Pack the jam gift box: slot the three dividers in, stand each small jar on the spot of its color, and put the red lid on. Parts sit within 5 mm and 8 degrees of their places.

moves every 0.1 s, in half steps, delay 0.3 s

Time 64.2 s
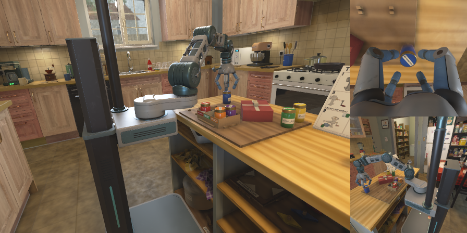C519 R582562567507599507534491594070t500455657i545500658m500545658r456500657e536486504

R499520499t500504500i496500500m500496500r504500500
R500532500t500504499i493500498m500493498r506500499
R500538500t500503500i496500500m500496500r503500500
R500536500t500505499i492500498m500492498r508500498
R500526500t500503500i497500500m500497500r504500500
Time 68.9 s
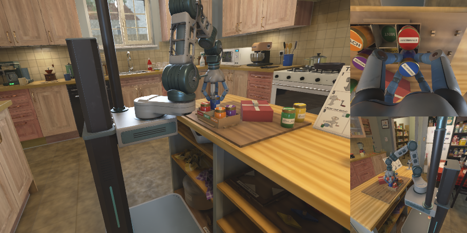C519 R549566503505600507534492594046t500467657i532500657m500532657r467500657e510462448

R500506500t500499500i501500500m500501500r499500500
Rt500497500i503500500m500503500r497500500
Rt500495500i505500500m500505500r495500500
Rt500494500i507500500m500506500r494500500
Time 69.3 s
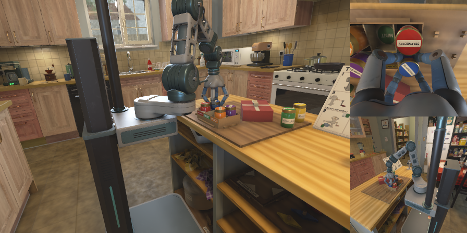C519 R549571503506600507534492594048t500466657i533500657m500533657r467500657e512463451

hold
Rt500498500
R500492500i501500500
R500480500
R504460496499500501500
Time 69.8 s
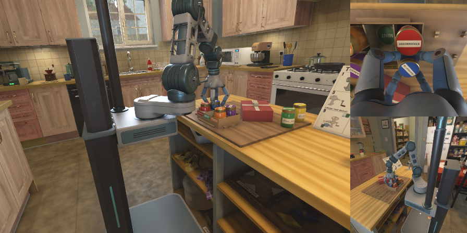C519 R549571503506600507534492594061t500460657i539500657m500539657r460500657e512463451

R517438489
R539432474497500503500t500497500i503500500m500503500r497500500
R563442456
R582460444496500501500
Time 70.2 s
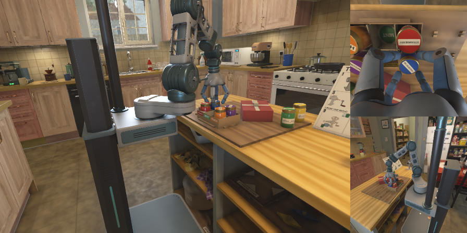C519 R549567502505600506534492594062t500459657i541500657m500540657r459500657e511462449

R592478437496500501500
R595492434497500503500e541516497
R596502433e550520497
R595508431497500500500e554520498
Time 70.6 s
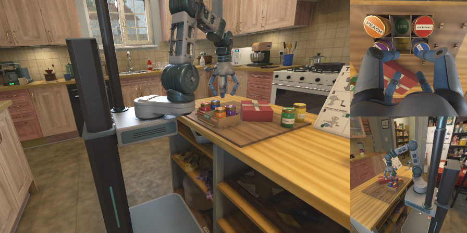C519 R561555494504600505534494594067t500457657i543500657m500543657r457500657e511462445

R593512435
R595514437497502500500
R595516434
R595518437
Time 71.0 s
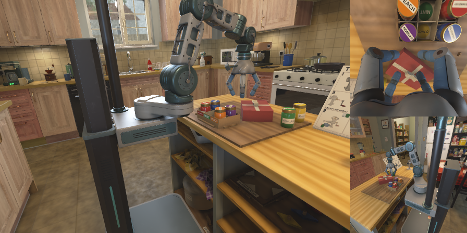C519 R581554480502600503534497594068t500456657i543500657m500543657r457500657e521465444

R593518438499500499500
R590518438497500500500
R585520444
R567518455497500500500
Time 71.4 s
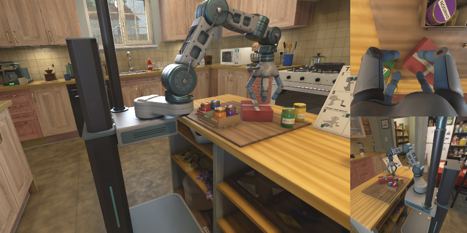C519 R601558467501600502535498594068t500456657i543500657m500543657r457500657e535472444

R544516471
R524512488
hold
hold
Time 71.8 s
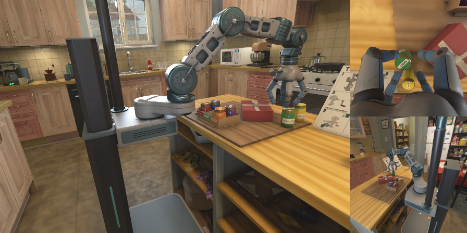C519 R618562455499600501534499594068t500456657i543500657m500543657r457500657e549481443

hold
R500500500
hold
R500506500
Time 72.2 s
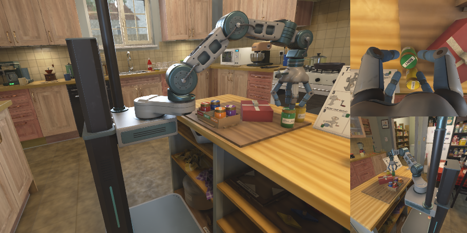C519 R621563453500600500534500594068t500456657i543500657m500543657r457500657e552483443

R500516500t500504500i496500500m500496500r504500500
R500528500
R500536500t500501500i498500500m500498500r502500500
R500532500t500505499i490500498m500490498r509500498
R500522500t500501500i497500499m500496499r503500499
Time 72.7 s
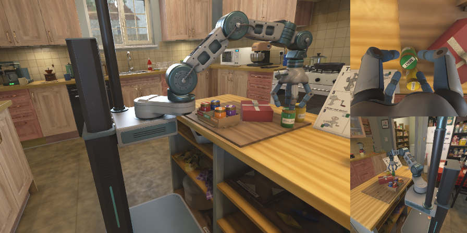C519 R622565453500600500534500594067t500457657i543500657m500543657r457500657e552483443

R500512500t500506498i490500497m500490497r510500497
R499508501t500503501i498500501m500498501r502500501
Ri503500501m500503501
R500504500t500501502i504500502r496500502
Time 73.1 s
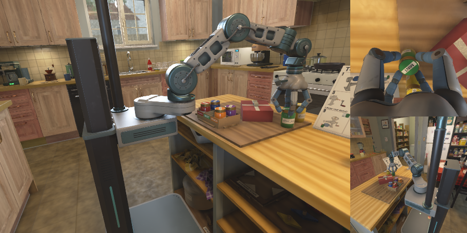C519 R622571453500600500534500594054t500462656i536500656m500535656r464500656e553485443

Rt500504501
Rt500505500
Rt500505498i492500498m500492498r509500498
Rt500509496i483500494m500483495r518500494
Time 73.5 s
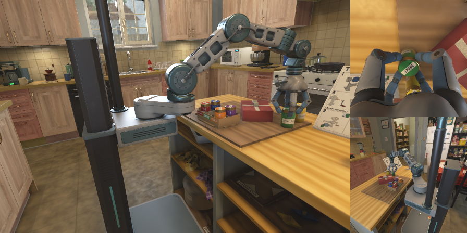C519 R622572453500600500534500594052t500465657i536500657m500536657r465500657e553485443

Rt500513493i477500490m500477491r524500490
R500494500i480500492r520500492
R500480500t500512495m500479492
R493456504e486488497
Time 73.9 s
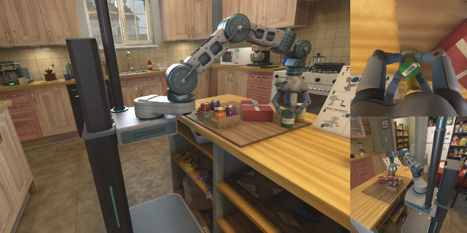C519 R622572453500600500534500594048t500469657i534500657m500535657r468500657e553486443

R480430508t500511496
R459416515
R433420523
R413434531
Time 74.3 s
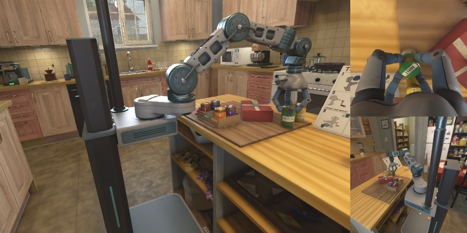C519 R621568454500600500534500594046t500469656i533500656m500535657r468500656e552484443

R402450536
R397462538
R395472540
R392478540500500503500
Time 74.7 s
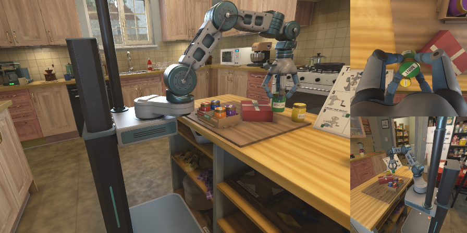C519 R609553458501600500534500594046t500469656i533500656m500535657r468500656e539474442

R392482540
R392484540
R392488540
R392490540
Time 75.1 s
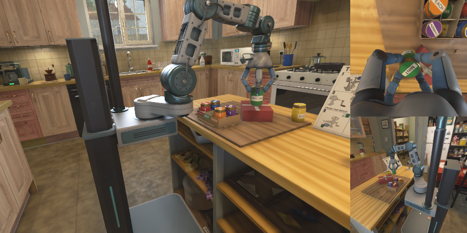C519 R587547466501600500535500594046t500469656i533500656m500535657r468500656e521465440

R392492540
R395498540
R402506536
R423512530i481499492m500478491r519499492
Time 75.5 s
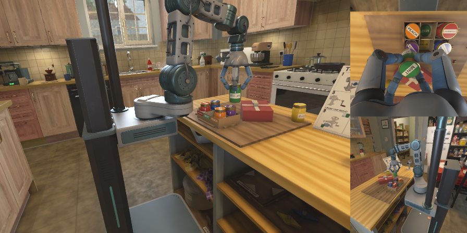C519 R564544474501600500535500594046t500469656i533500656m500535657r468500656e505461436

R452516519
R477514511
Ri481499492r519499492
R499500501i481499492r519499492
